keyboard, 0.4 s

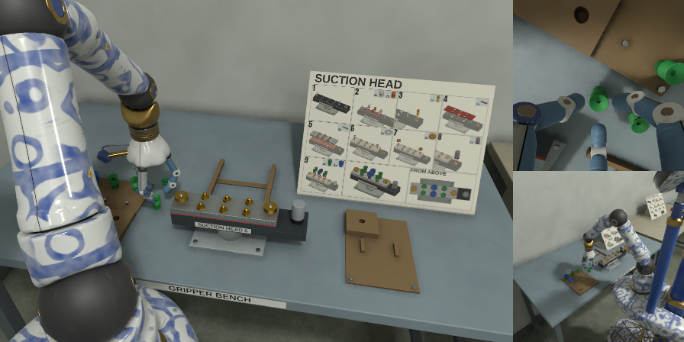R -225 590 722, 0 100 0, 17 0 99, 34, tips 0 -25 146, 22 13 146, -21 12 146. Base. Camera 1494, 1 59 81, 100 -1 0

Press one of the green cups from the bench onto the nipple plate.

> a1 f18 x1
